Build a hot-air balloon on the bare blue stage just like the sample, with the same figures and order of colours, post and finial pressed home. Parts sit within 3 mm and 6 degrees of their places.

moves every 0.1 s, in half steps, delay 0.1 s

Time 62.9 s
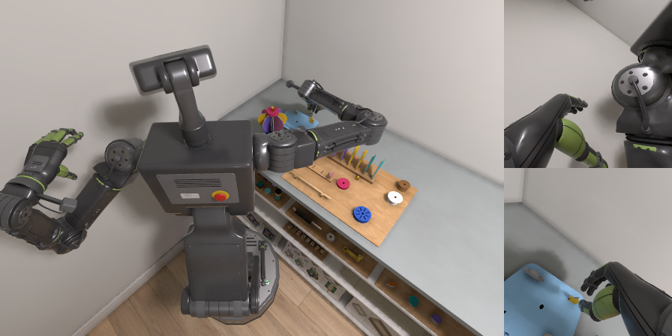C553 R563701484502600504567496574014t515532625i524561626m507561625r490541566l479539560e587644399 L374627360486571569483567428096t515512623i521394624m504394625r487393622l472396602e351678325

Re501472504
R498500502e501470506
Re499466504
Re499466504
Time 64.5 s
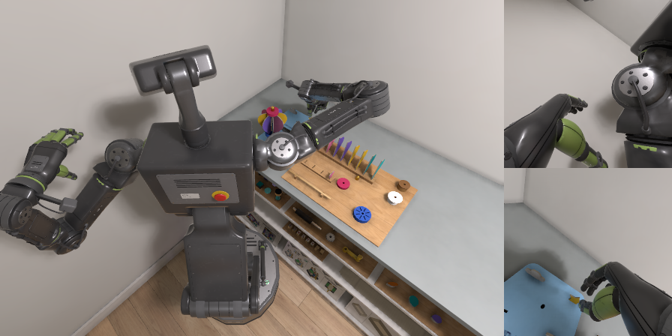C553 R563701484502600504567496574014t515532625i524561626m507561625r490541566l479539560e583621404 L374627360486571569483567428096t515512623i521394624m504394625r487393622l472396602e351677325

R480486460500478500500e529524446
R474480445500470500500e538542424
R471476435498464500500e535548416
R471474433498462500500e530548411
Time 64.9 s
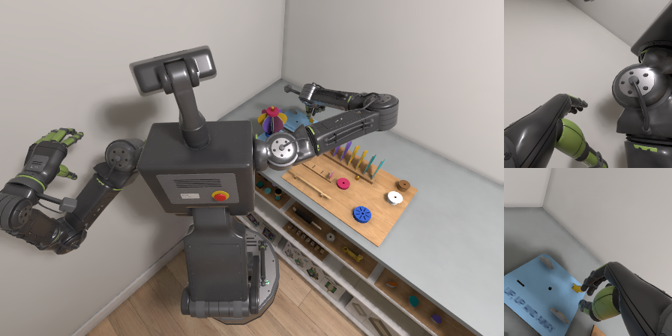C553 R558698475501600504553496585014t515532625i524561626m507561625r490541566l479539560e588626395 L374627360486571569483567428096t515512623i521394624m504394625r487393622l472396602e351678325

R473478433498462500500
R474480431498462498500
R478482430500462500500
R486488429498462500500
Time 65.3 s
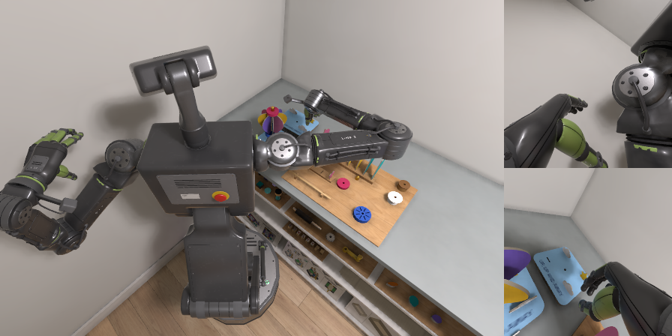C553 R553693459500600503527497596014t515532625i524561626m507561625r490541566l479539560e593636376 L374627360486571569483567428096t515512623i521394624m504394625r487393622l472396602e351677325

R494492428498462500500
R500496425498462498500
R504500423498462498500
R506502423498462498500
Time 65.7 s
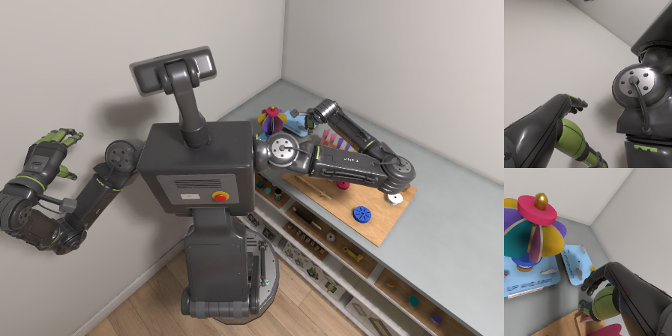C553 R552691443500600503499497600014t515532625i524561626m507561625r490541566l479539560e592648354 L374627360486571569483567428096t515512623i521394624m504394625r487393622l472396602e351677325

R510502424498462500500
R516504427498462500500e454526411
R523508432498462498500e453526424
R532514435498462498500
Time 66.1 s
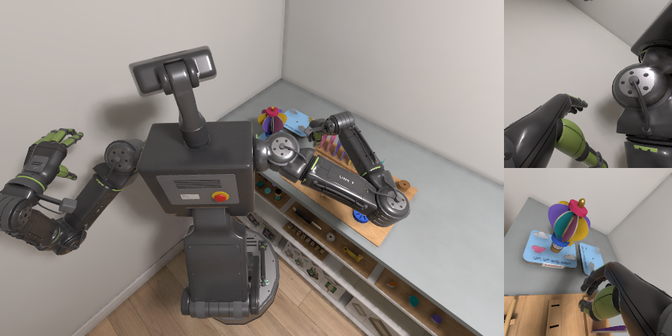C553 R555692426499600502471498596014t515532625i524561626m507561625r490541566l479539560e583655333 L374627360486571569483567428096t515512623i521394624m504394625r487393622l472396602e351677325

R538518436498462498500
R542518438498462498500e464510456
R544520439498462498500e469512468
R544524441498460498500e476510473
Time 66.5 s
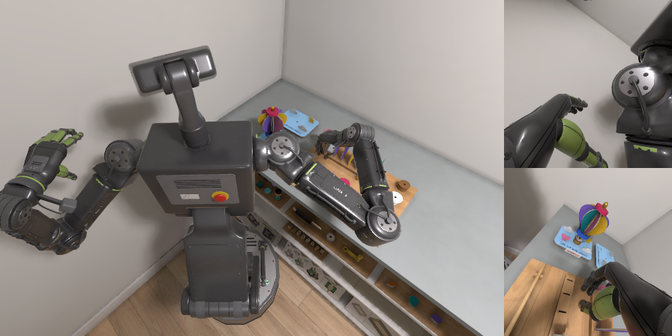C553 R563695412499600501446499584014t515532625i524561626m507561625r490541566l479539560e574658321 L374627360486571569483567428096t515512623i521394624m504394625r487393622l472396602e351677325

R543528444498462498500
R529544462498474498500
R516560482498488498500
R506558497500496498500e497498496
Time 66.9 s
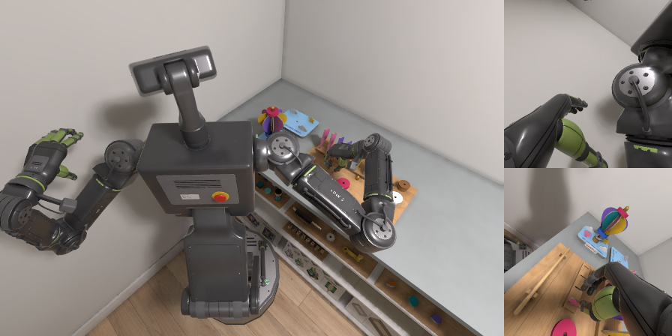C553 R571704401499600500428499570014t515532625i524561626m507561625r490541566l479539560e571659317 L374627360486571569483567428096t515512623i521394624m504394625r487393622l472396602e351677325

R500542502e502486498
R498522502e502486498
hold
hold
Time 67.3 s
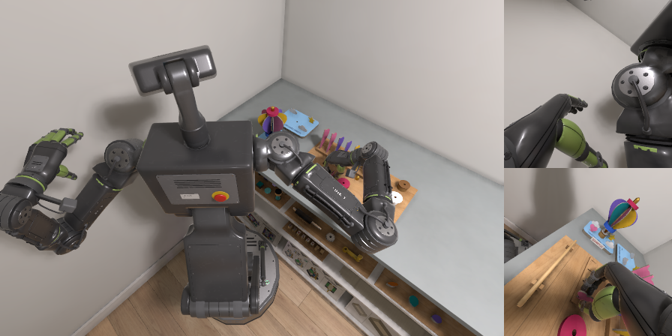C553 R572711401500600500428500569014t515532625i524561626m507561625r490541566l479539560e571658317 L374627360486571569483567428096t515512623i521394624m504394625r487393622l472396602e351677325

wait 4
R500498502
hold
hold
Rt500506500i500493500m500495500
hold
Rt500506499i500493499m500495500
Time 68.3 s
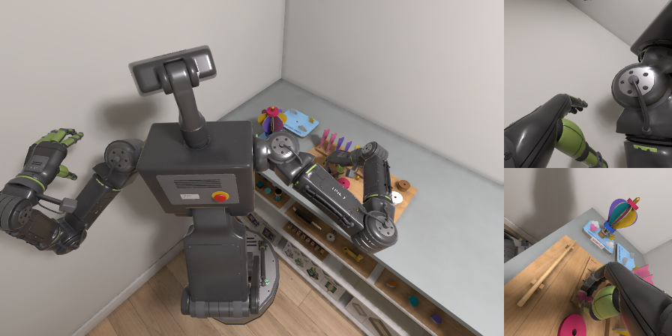C553 R572711401500600500428500569008t515535625i524558626m507558625r490541566l479539560e571658317 L374627360486571569483567428096t515512623i521394624m504394625r487393622l472396602e351677325

Rt500506499i500494499m500495500
R498496502t500505500i500497500m500495500
R498478502t500503499i499498499m500499499
R499458504500498500500r500500498l500500498
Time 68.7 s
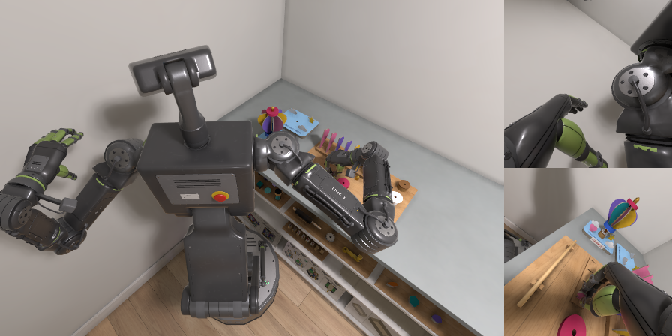C553 R572711401500600500428500569000t515538625i525553626m507554626r490541566l479539560e571658317 L374627360486571569483567428096t515512623i521394624m504394625r487393622l472396602e351677325

R494444515500492500500r500500497
R486440528498486500500e528488526
R476460550498476500500e546490554
R471484569500466500500e557488575
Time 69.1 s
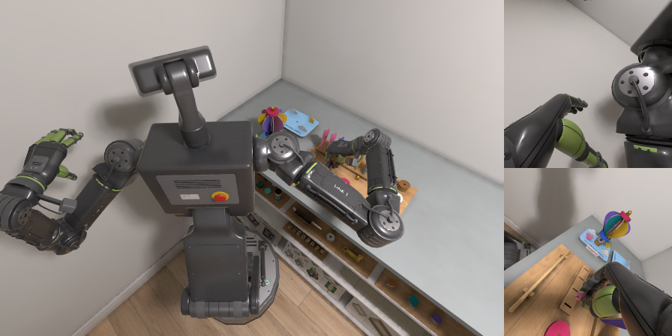C553 R570699405500600500423500564000t515539624i524553625m507555625r490540563l479539558e574655319 L374627360486571569483567428096t515512623i521394624m504394625r487393622l472396602e351677325

R468496577500462500500e559484589
R466498577500462500500t501502499r500500499l500501499e553478596
R466498577500462500500e546476601
R466496575502462500500e538466604
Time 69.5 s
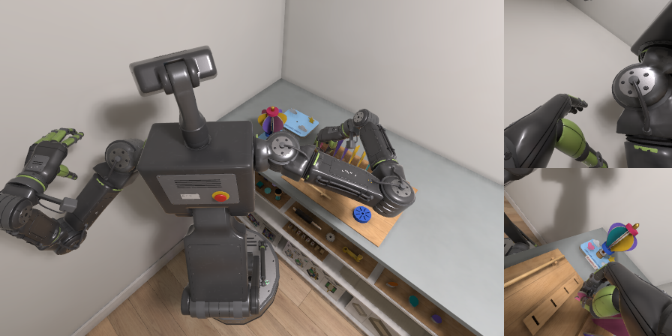C553 R563699421500600500408500539001t515539624i524553625m507555625r490540563l478540557e587651339 L374627360486571569483567428096t515512623i521394624m504394625r487393622l472396602e351677325

R466496575502464500500e530458605
R466498575500464502500
R466496575500462502500
R466496575500462500500
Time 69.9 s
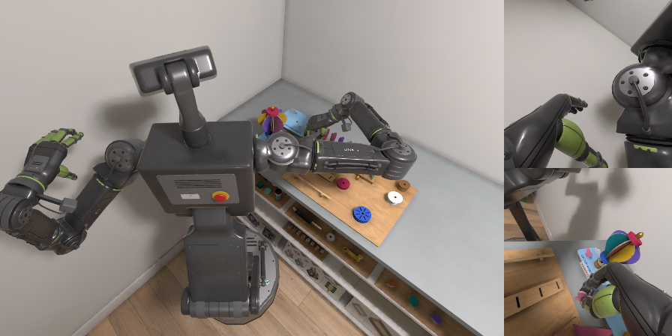C553 R555698437499600500401499512001t515538624i524553625m507555625r490540563l478540557e593642363 L374627360486571569483567428096t515512623i521394624m504394625r487393622l472396602e351678325

R466496577500462500500
R466498577502464500500
R466498575502464500500
R466496573500462500500
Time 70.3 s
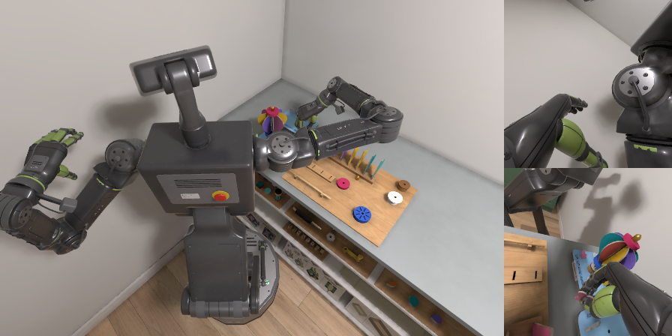C553 R548698453499600499401498484001t515538624i524553625m507555625r490540563l478540557e591633389 L374627360486571569483567428096t515512623i521394624m504394625r487393622l472396602e351677325

R466496575500462500500
R466498575500462500500
R466498575500462500500
R466498575500462498500
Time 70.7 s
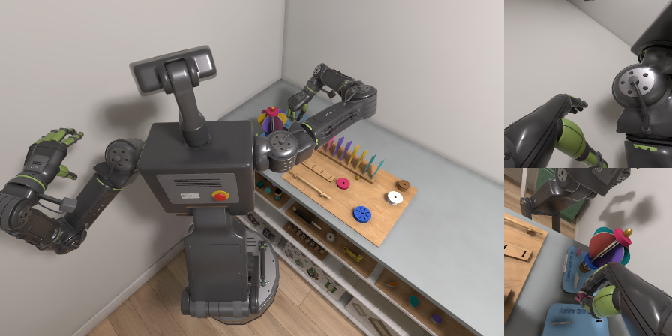C553 R541698469498600498410498456001t515538624i524553625m507555625r490540563l478540557e580630412 L374627360486571569483567428096t515512623i521394624m504394625r487393622l472396602e351677325

R466498575502464498500
R468500573502464500500e401514588
R472516564500468500500e394526579
R477532554500472498500
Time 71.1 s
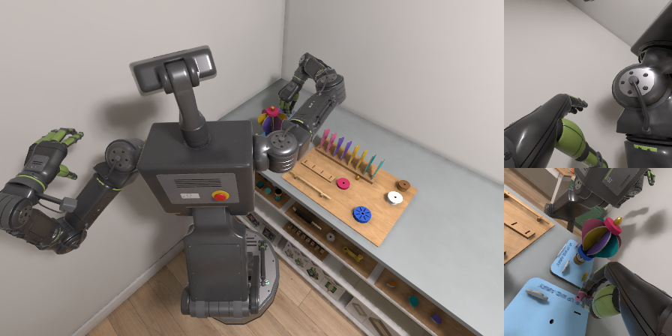C553 R533698485498600498425497433001t515538624i524553625m507555625r490540562l478540557e561633432 L374627360486571569483567428096t515512623i521394624m504394625r487393622l472396602e351678325

R486546534502482498500
R496554513
R504538501
R504514499
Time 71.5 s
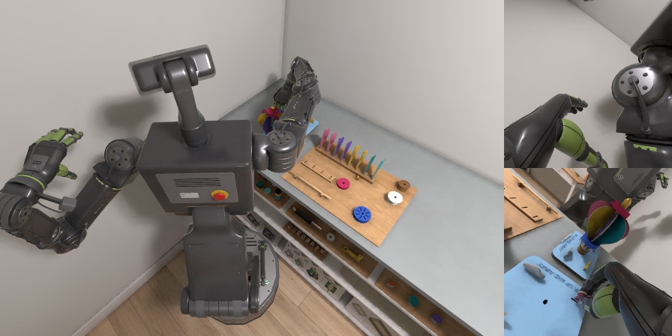C553 R530708491499600498433497426001t515538624i524553625m507555625r490540562l478540557e543642442 L373627361486571569483567428096t515512623i521394624m504394625r487393622l472396602e351677325

hold
hold
hold
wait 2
R504498497
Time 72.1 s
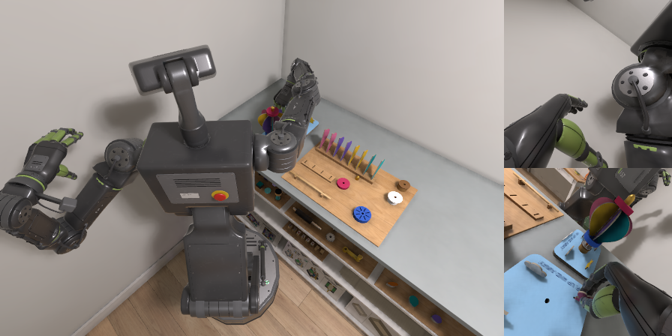C553 R530709491499600498433498426001t515538624i524553625m507555625r490540562l478540557e543643442 L373627360486571569483567428096t515512623i521394624m504394625r487393622l472396602e351677325

hold
hold
hold
R502500500498504502500
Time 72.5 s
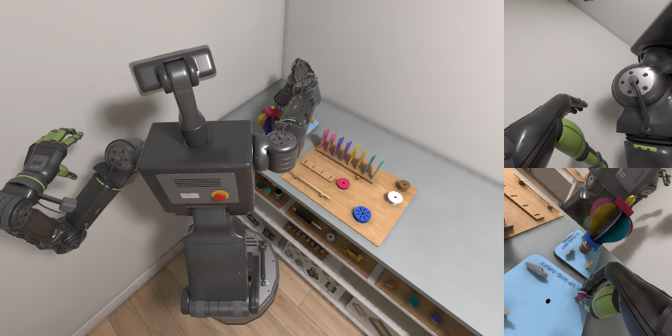C553 R531709491499600498433498426001t515538624i524553625m507555625r490540562l478540557e543643442 L373627360486571569483567428096t515512623i521394624m504394625r487393622l472396602e351677325

R502502500497510505500
R502502498497510505500
R502502500496510503500
hold
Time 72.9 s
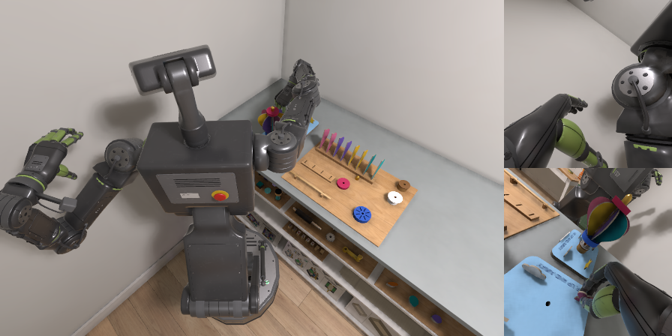C553 R531709490496600496429495430001t515538624i524553625m507555625r490540562l478540557e543645442 L373627360486571569483567428096t515512623i521394624m504394625r487393622l472396602e351677325

hold
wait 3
R500498500
R498498500502500500500
hold
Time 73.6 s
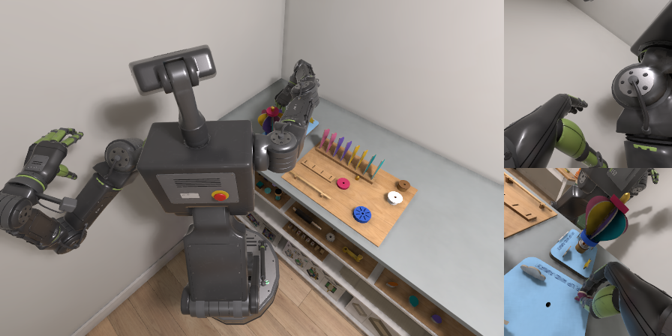C553 R531709491496600496427494432001t515538624i524553625m507555625r490540562l478540557e542645442 L373627360486571569483567428096t515512623i521394624m504394625r487393622l472396602e351677325

hold
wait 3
R500500500
hold
R498502500
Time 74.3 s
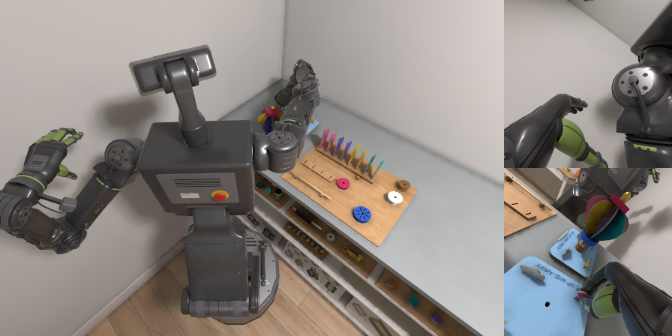C553 R531709491496600496427495432001t515538624i524553625m507555625r490540562l478540557e543645442 L373627360486571569483567428096t515512623i521394624m504394625r487393622l472396602e351677325

hold
R500502498
R502502498
R502504500
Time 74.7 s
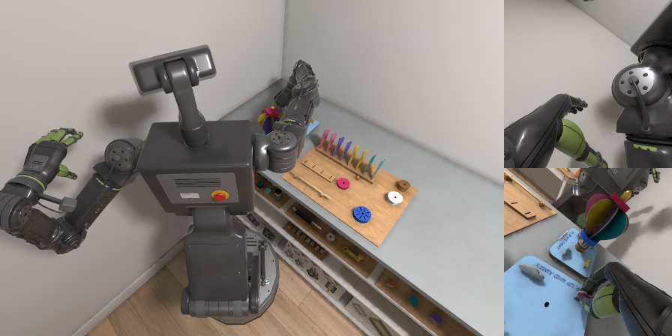C553 R530710491496600496427495432001t515539624i524553625m507555625r490540562l478540557e543645442 L373627360486571569483567428096t515512623i521394624m504394625r487393622l472396602e351677325

R500506500
hold
hold
hold
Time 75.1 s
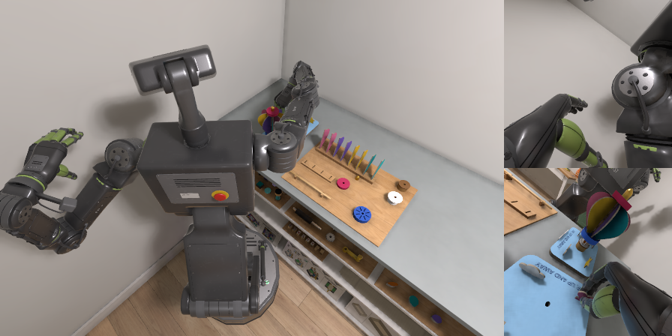C553 R530711491496600496427495432001t515538624i524553625m507555625r490540562l478540557e542646442 L373627360486571569483567428096t515512623i521394624m504394625r487393622l472396602e351677325

R502498500
hold
hold
hold
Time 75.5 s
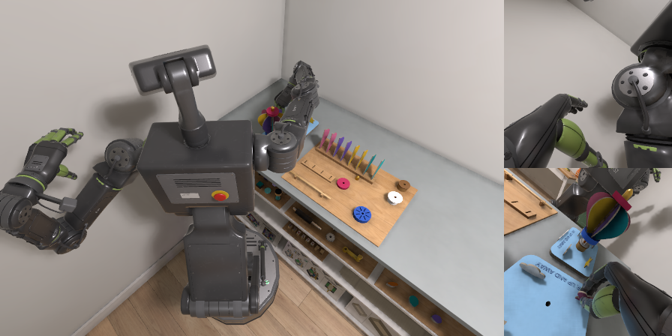C553 R530711491496600496427495432001t515538624i524553625m507555625r490540562l478540557e542646442 L373627360486571569483567428096t515512623i521394624m504394625r487393622l472396602e351677325

R500502500
R502504500
R502506500498500502500
R502506500
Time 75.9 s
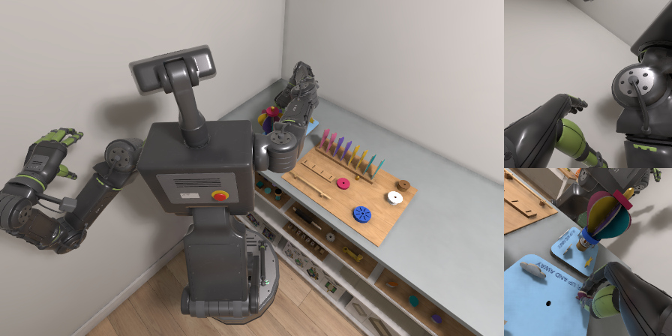C553 R531712491496600496427495432001t515538624i524553625m507555625r490540562l478540557e542647442 L373627360486571569483567428096t515512623i521394624m504394625r487393622l472396602e351677325

R500504498500500502500
hold
hold
hold
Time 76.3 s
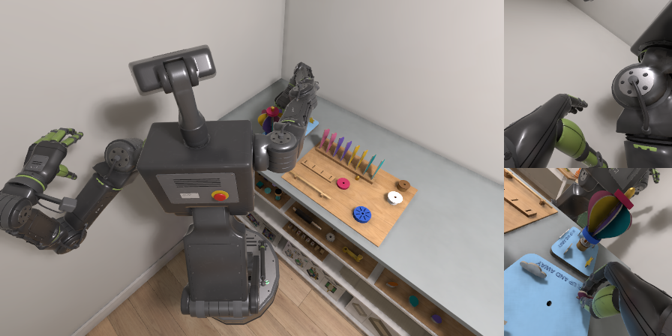C553 R530712491495600496427493432001t515539624i524553625m507555625r490540562l478540557e541648442 L373627360486571569483567428096t515512623i521394624m504394625r487393622l472396602e351677325

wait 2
Rt500501500i500499500
Rt499500500i500499500m500499500
Rt500498500i500502500m500502500
Rt500496500i500505500m500505500
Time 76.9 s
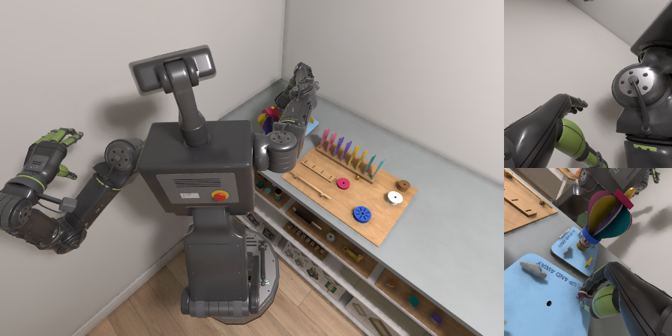C553 R530712491495600496427494432001t515538624i524553626m507555625r490540562l478540557e541648442 L373627360486571569483567428096t515512623i521394624m504394625r487393622l472396602e351677325

Rt500496500m500505500
Ri500505500m500504500r500500501l500500501
Rr500500502
Ri500502500l501499502
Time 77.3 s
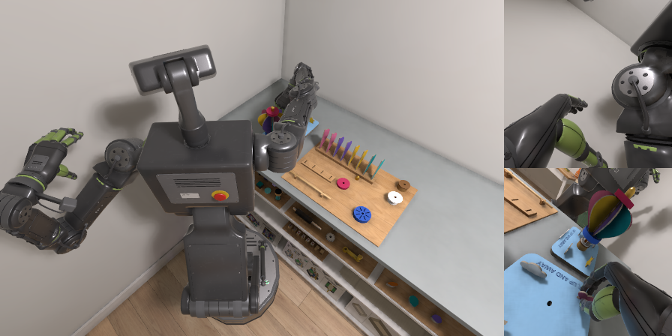C553 R531712491495600496427493432010t515534624i524558625m507560625r490540563l478540557e541648442 L373627360486571569483567428096t515512623i521394624m504394625r487393622l472396602e351677325

Rr500500502l501499502
Rt500499500i500501500r500500502
hold
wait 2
R502470502t500495500i500504500m499505500
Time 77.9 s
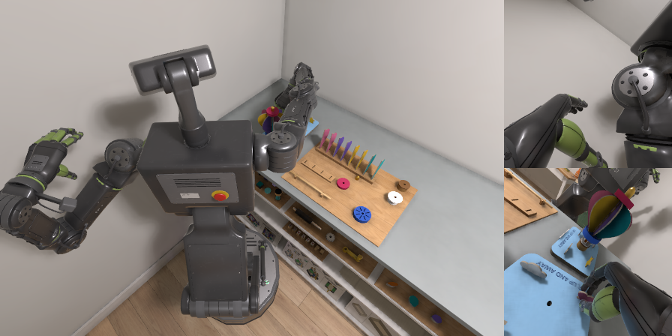C553 R531712491495600496427493432013t515533624i524561625m507561625r490540566l479539559e541648442 L373627360486571569483567428096t515512623i521394624m504394625r487393622l472396602e351677325

R506442499
R513432488505498503500e562442477
R518438471507498507500e586440462
R525456450509500509500i500501500e602450438
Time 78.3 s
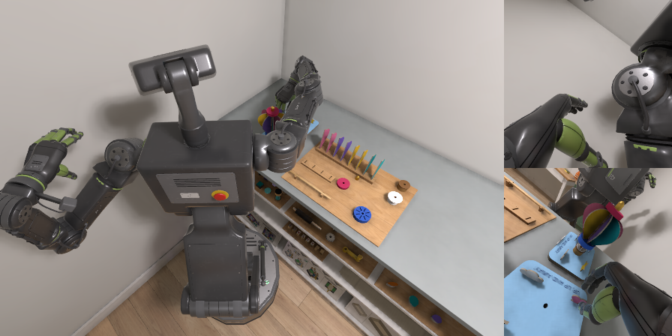C553 R532703490494600497428494431022t515528624i524565625m506565625r490540566l479539559e547641440 L373627361486571569483567428096t515512623i521394624m504394625r487393622l472396602e351677325

R533480433514500510500e612466416
R541496418514500512500e608484405
R546496405516500516500e602490391
R547498399518500516500
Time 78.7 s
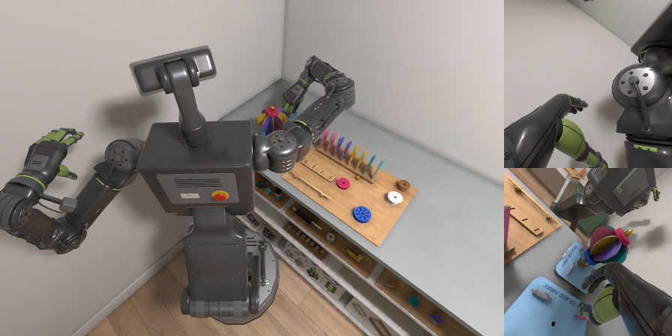C553 R538698477487599506428495430023t515528624i524565625m506566625r490540566l479539559e570633424 L374627360486571569483567428096t515512623i521394624m504394625r487393622l472396602e351678325

R544502393518498516500
R539502390519498518500
R531500389519498518500
R525502388518498516500
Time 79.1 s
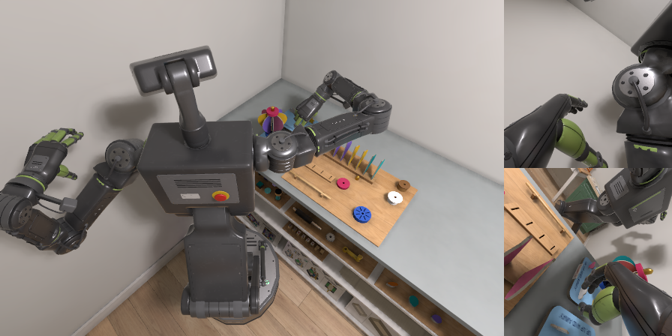C553 R547697455475595520429497429023t515528624i524565625m506566625r490540566l479539559e589634396 L374627360486571569483567428096t515512623i521394624m504394625r487393622l472396602e351677325

R515504387516498516500
R507504388516498516500
R497502389516498516500e488524356
R491502388516498516500e474528356
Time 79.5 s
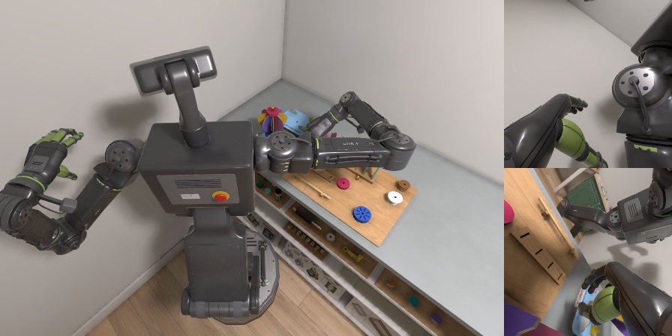C553 R551697431464587533430498429023t515528624i524565625m506566625r490540566l479539559e593639365 L374627360486571569483567428096t515512623i521394624m504394625r487393622l472396602e351677325

R487504389516498516500e459530362
R485508391516498516500e448520370
R484514397516498516500e439514381
R488526409512498513500e440512403
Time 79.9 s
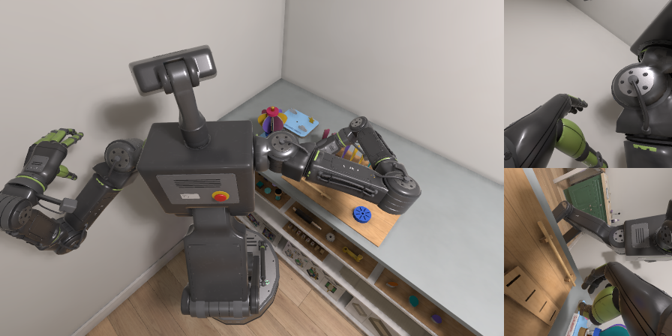C553 R549698407454577544431500428023t515528624i524565625m506566625r490540566l479539559e586645334 L374627360486571569483567428096t515512623i521394624m504394625r487393622l472396602e351677325

R492540445507500507500
R495546478503500504500
R499530496
hold
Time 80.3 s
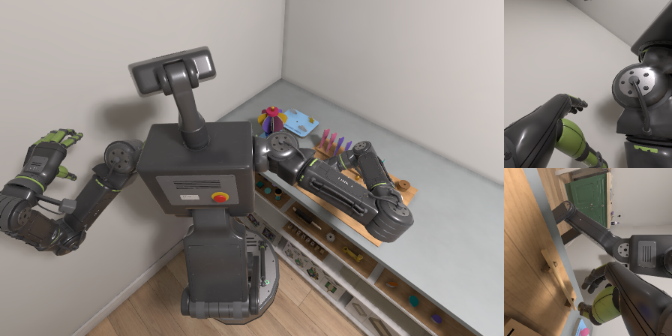C553 R546705393449570549431501428023t515528624i524565625m506566625r490540566l479539559e577647321 L373627360486571569483567428096t515512623i521394624m504394625r487393622l472396602e351677325

hold
hold
hold
hold
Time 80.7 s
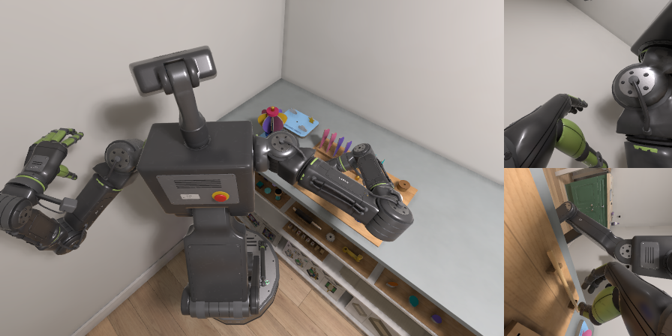C553 R547706393449571549431500428023t515528624i524565625m506566625r490540566l479539559e577647321 L374627360486571569483567428096t515512623i521394624m504394625r487393622l472396602e351677325

R499500506
hold
R499498504
hold
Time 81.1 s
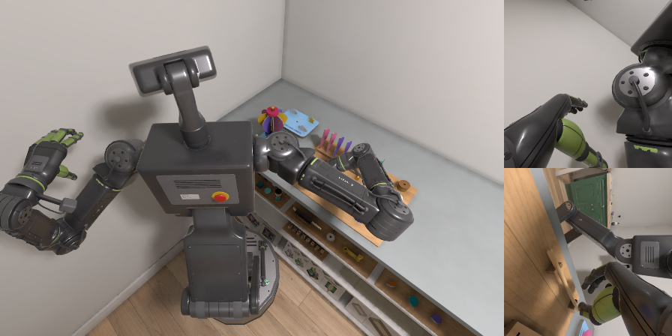C553 R547706393449571549431500428023t515528624i524565625m506566625r490540566l479539559e578647322 L374627360486571569483567428096t515512623i521394624m504394625r487393622l472396602e351677325

R498498502
hold
R504506499
R512516496
R514522496
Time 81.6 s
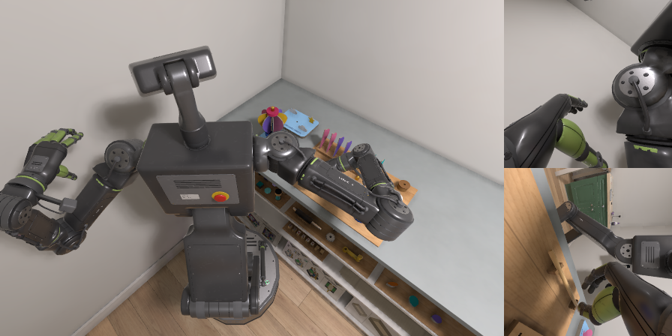C553 R547707393449571549431500428023t515528624i524565625m506566625r490540566l479539559e578647322 L374627360486571569483567428096t515512623i521394624m504394625r487393622l472396602e351677325

R510524497
R506524499500502500500
R500522502
R498516502
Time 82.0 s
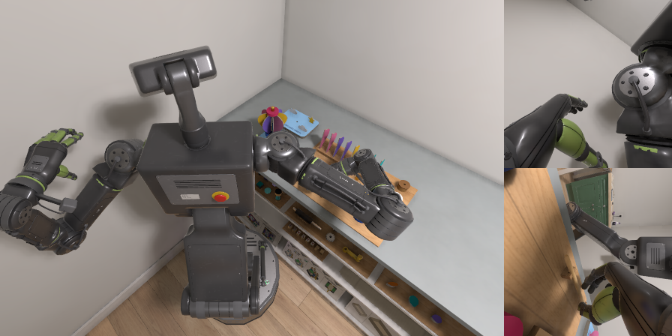C553 R549713392449570549430500428023t515528624i524565625m506566625r490540566l479539559e578648322 L374627360486571569483567428096t515512623i521394624m504394625r487393622l472396602e351677325

hold
R500500502
hold
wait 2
R498500498
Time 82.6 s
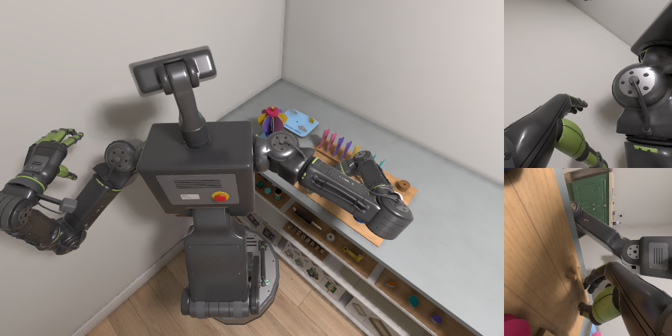C553 R549714392449570549430500428023t515528624i524565625m506566625r490540566l479539559e578649323 L374627360486571569483567428096t515512623i521394624m504394625r487393622l472396602e351677325

R497500494500502500500
hold
hold
hold
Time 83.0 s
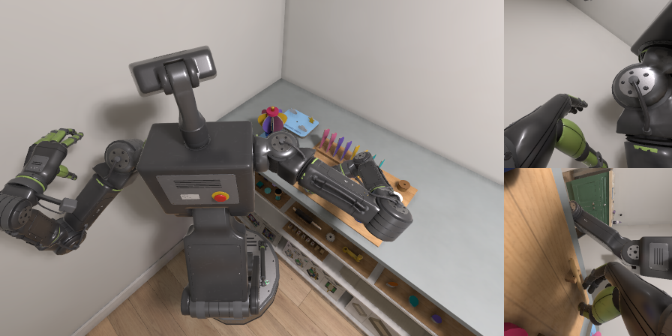C553 R549714391450570550430500429023t515528624i524565625m506566625r490540566l479539559e578649322 L374627360486571569483567428096t515512623i521394624m504394625r487393622l472396602e351677325

R498498502
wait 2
Rt500504500i500495500m500496500
hold
Rt500504500i500495500m500496500
Rt500504500i500495500m500496500
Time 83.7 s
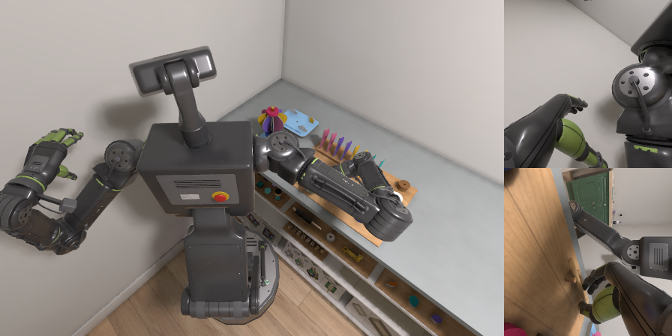C553 R549714391450570550430500429017t515531624i524562625m506563625r490540566l479539559e578649322 L374627360486571569483567428096t515512623i521394624m504394625r487393622l472396602e351677325

Ri500495500m500496500
Rt500504500i500494500m500496500
Rt500504500i500494500m500496500
Rt500504500i500494499m501496500
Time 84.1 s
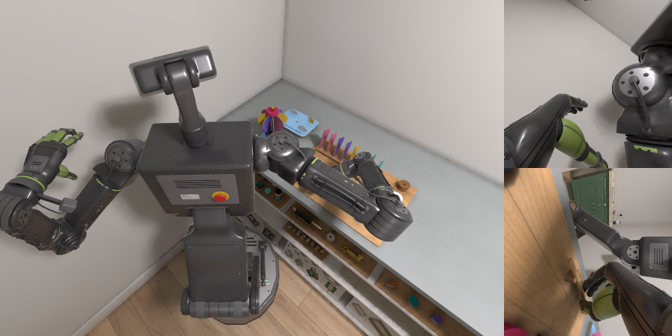C553 R549714391450570550430500429007t515535624i524556626m506558625r490540566l479539559e578649322 L374627360486571569483567428096t515512623i521394624m504394625r487393622l472396602e351677325

Rt500499500i499499499m500496500
Rm500495500
Rt501504499i499497499m500500499
Rt501509498i499494499m500499499r500500498l500500499
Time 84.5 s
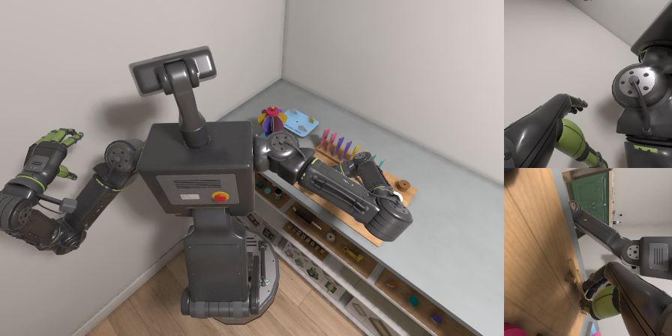C553 R549714391450570550430500429004t515535624i524554625m506553625r490540566l479539559e578649322 L374627360486571569483567428096t515512623i521394624m504394625r487393622l472396602e351677325

Rt501512497i499492498m500498498r500500497l501500497
Ri498492497
Ri498492497r500500497l501501497
Rt502509497r500500497
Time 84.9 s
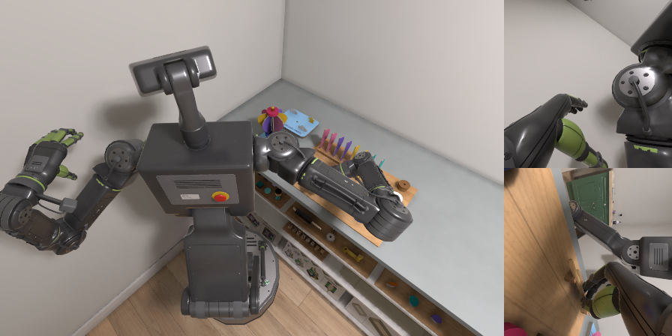C553 R549714391450570550430500429000t514538624i525553626m506553624r490540563l479539557e578649322 L374627360486571569483567428096t515512623i521394624m504394625r487393622l472396602e351677325

Rl500500498
R500496502i497492497r500500497l500500498
R500484500
R500468500t503509497r500501497l500501498
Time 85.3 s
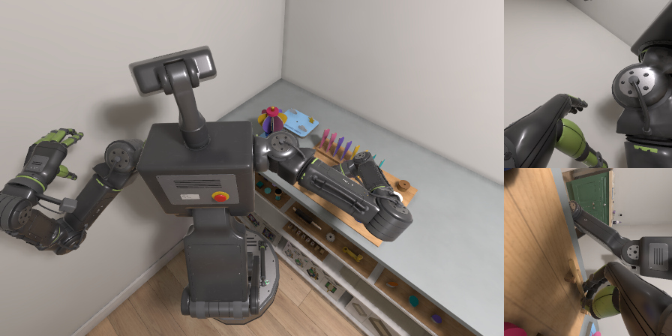C553 R549714391450570550430500429000t514538624i525553626m506553624r490540560l479540554e578648322 L374627360486571569483567428096t515512623i521394624m504394625r487393622l472396602e351677325

R498450502
R498434502e488490484
R498422500r500501499l500501499e485490480
R498416500e488486484
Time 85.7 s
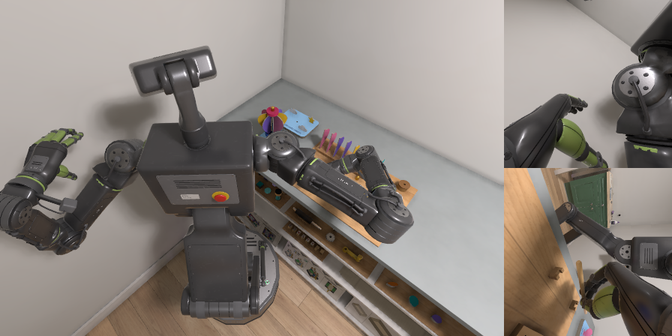C553 R549704391450571550430500429000t514538624i524553626m506552624r490541558l479541552e576646319 L374627360486571569483567428096t515512623i521394624m504394625r487393622l472396602e351677325

R498424502e490490485
R500438502i498491497r499501499l500501499
R500464502
hold
